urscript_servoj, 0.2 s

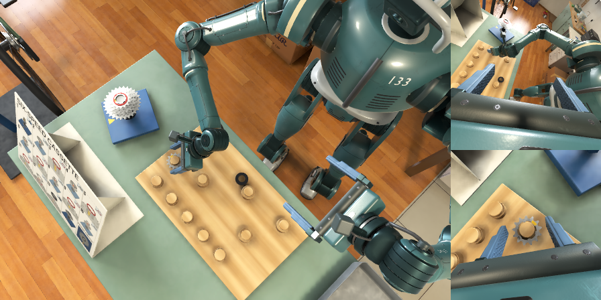R joints 51 50 -72 105 -154 94 103, 496 -325 50, 39 -48 -78, -76 -65 2, 70. L joints 84 28 -45 84 -56 91 -20, 443 33 449, -26 -81 -53, -95 11 30, 110. Torso joints 427. Base. Camera 665 -16 1084, -27 -18 -95, -61 80 2
servoj([0.8959, 0.8671, -1.2619, 1.8395, -2.6855, 1.6402, 1.8007]) # right
rq_move(92) # right
servoj([1.4624, 0.4863, -0.7842, 1.4612, -0.9804, 1.5841, -0.3484]) # left
rq_move(0) # left
set_torso([0.427])
set_base([0.000, 0.000, 0.0000])

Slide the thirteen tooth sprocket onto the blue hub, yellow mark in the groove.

servoj([0.8924, 0.8655, -1.2641, 1.8359, -2.6897, 1.6353, 1.8027]) # right
